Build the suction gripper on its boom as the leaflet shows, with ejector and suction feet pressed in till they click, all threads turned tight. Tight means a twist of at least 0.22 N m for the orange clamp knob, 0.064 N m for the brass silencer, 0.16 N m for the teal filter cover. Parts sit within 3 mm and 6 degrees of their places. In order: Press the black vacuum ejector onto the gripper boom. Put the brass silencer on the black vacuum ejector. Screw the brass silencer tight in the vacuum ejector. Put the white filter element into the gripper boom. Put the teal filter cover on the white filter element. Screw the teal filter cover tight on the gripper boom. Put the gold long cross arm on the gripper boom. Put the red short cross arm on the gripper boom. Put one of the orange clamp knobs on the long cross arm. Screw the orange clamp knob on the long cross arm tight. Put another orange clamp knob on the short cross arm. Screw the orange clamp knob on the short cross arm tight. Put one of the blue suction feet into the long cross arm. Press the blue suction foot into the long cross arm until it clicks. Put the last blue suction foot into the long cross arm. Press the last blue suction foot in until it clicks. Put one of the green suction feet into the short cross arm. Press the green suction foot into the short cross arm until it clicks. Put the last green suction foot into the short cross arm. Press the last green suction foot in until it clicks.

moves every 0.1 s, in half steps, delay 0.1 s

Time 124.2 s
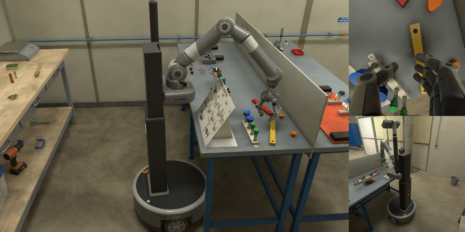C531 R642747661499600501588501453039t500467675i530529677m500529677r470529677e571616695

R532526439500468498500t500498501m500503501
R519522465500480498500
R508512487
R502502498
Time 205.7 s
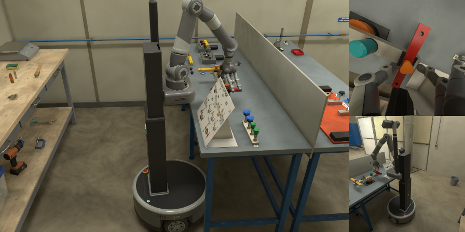C531 R587729740500600500559500419051t500462676i530619662m500536678r470624657e523590710

R500500498500404500500i500503497
R500500498500404500500i500503497
R502500500500404500500i500503497
R502498500500404500500i500503497
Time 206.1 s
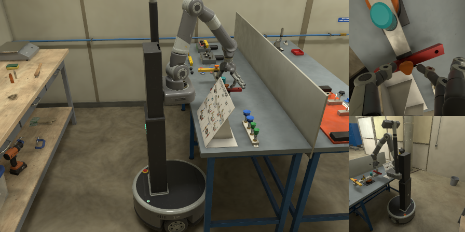C531 R587729739500600500596500472051t500462676i530617663m500536678r470625657e524590709

R502500500500404500500i500504496
R502500502500418500500t500506500i500509492m500494500
R500500502500454500500t500512500i500509492m500488500
R500500500500486502500t500512500m500488500
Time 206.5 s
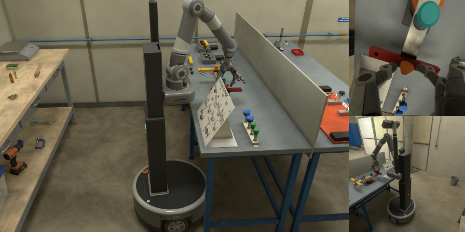C531 R587729740500600500590499544046t500464676i530618663m500533678r470625657e525590708

Rt500501500m500498500
Rt500508498i500503497m500487496r500497502
Rt500518493i500499500m500471488r500494505
Rt500528488i500496503m500459479r500493506
